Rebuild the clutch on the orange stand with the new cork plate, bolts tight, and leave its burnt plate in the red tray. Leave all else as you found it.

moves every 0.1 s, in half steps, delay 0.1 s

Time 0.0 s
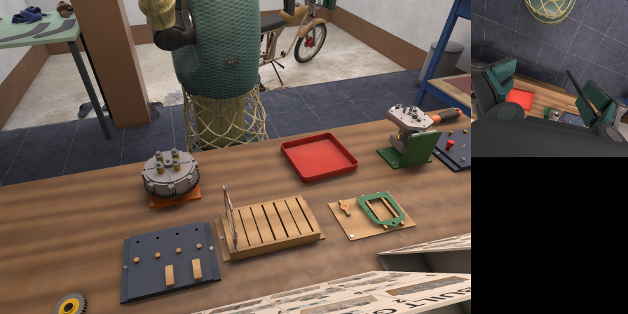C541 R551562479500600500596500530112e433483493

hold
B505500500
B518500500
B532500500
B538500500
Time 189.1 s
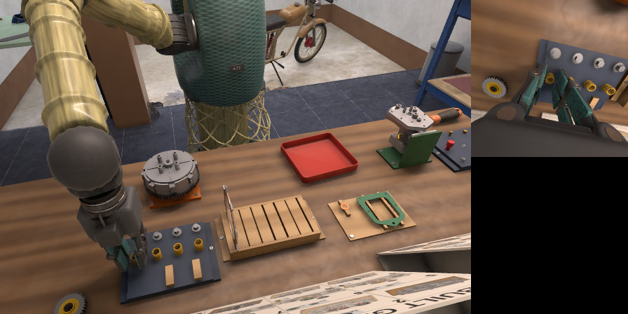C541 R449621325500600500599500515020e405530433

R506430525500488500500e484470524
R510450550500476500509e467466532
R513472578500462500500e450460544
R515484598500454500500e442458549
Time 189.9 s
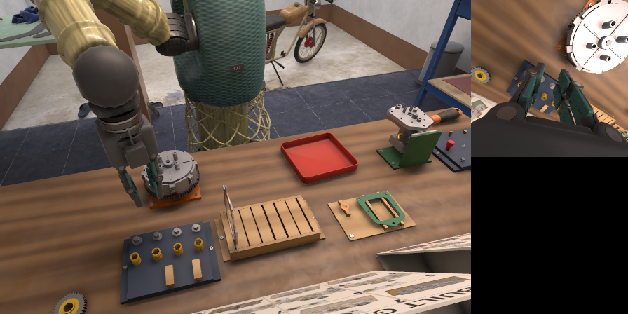C541 R454604352500600499582501557028e389515450

R518486600501450499500e445490541
R515492586503458500500e455498531
R511504562503470500500
R507512535503482500500
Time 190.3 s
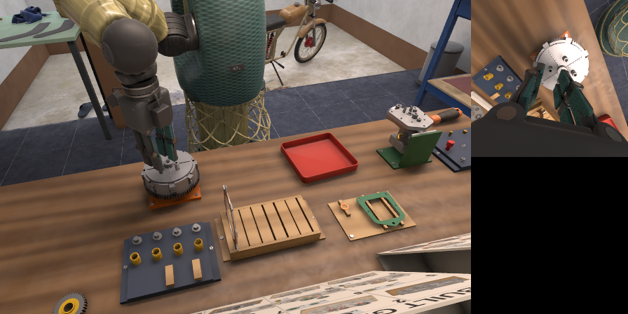C541 R457602373500600499557501582028e378512459

R504510516503492500500
hold
hold
hold
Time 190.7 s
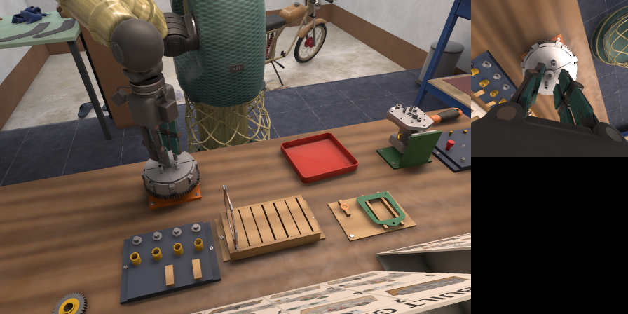C541 R458604378500600500550500587028e376512460

R500500500500500500495
R500504500
R501510501
R501512501
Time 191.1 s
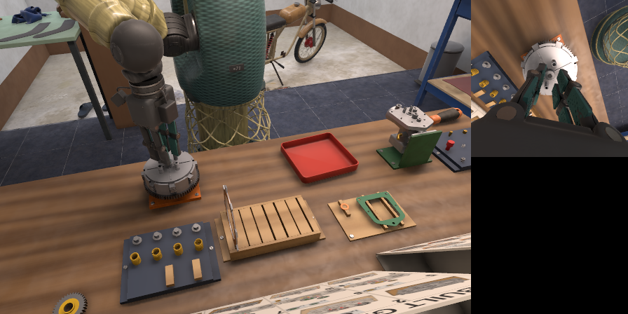C541 R458604378500600500550500587023e376512460

R501510501
R501510501
R500510500
R500510500
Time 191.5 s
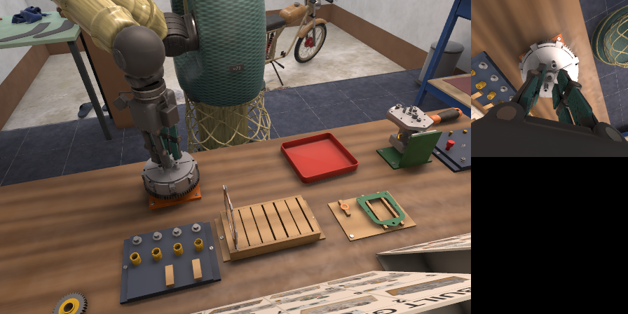C541 R458606378500600500550500587023e377513460

R500510500
R501510501
R501510501
hold
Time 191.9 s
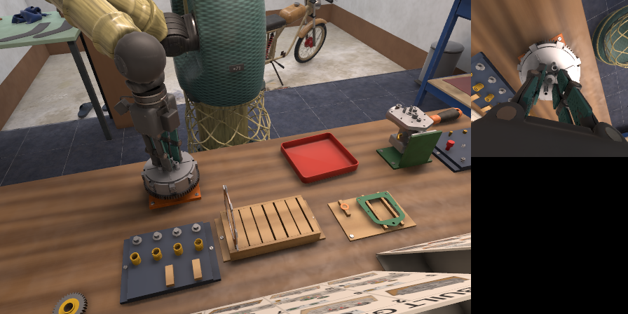C541 R458609378500600500550500587023e377513459

hold
hold
hold
R500500500500500500486
hold
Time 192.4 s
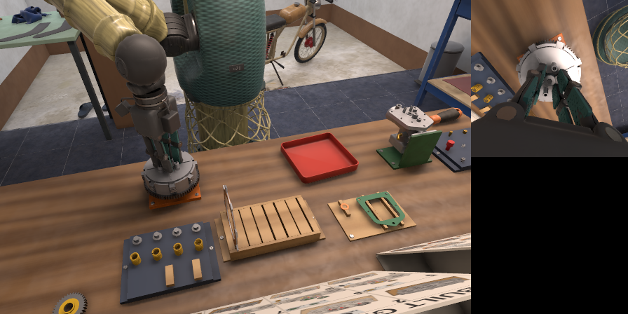C541 R458610378500600500550500587023e377513459

hold
hold
R501494501
R501480501
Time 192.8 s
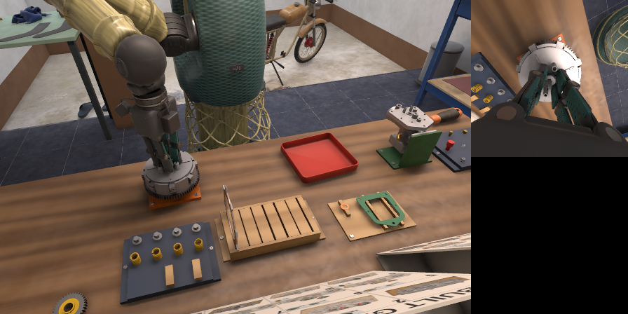C541 R458610378500600500550500587019e377514459

R501464501e494494508
R501458501e494494508
R507460501
R533468501
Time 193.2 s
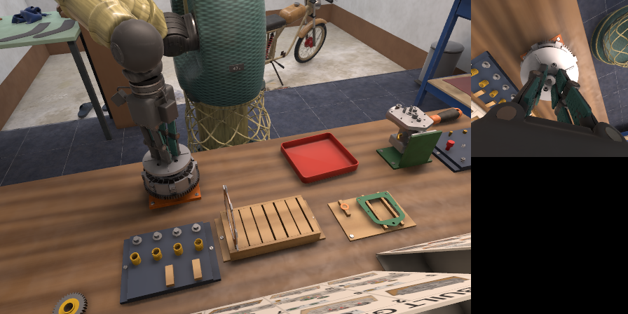C541 R458603378500600500550500587018e376512460

R559478503
R586492504e561484479
R599506506e571488472
R602512506e575490470
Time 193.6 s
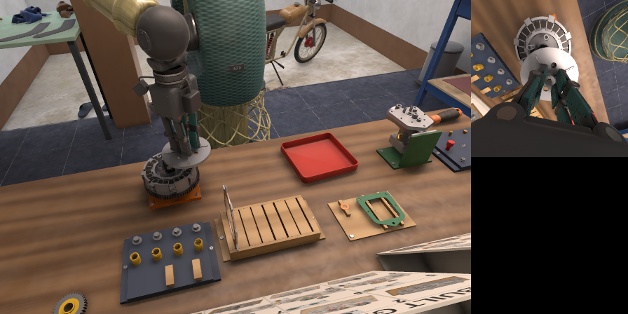C541 R472599379500600500550500587018e385509458

R599520506e575496470
R578544504e559506469
R549572504e541518468
R521590501499500499500e524526468
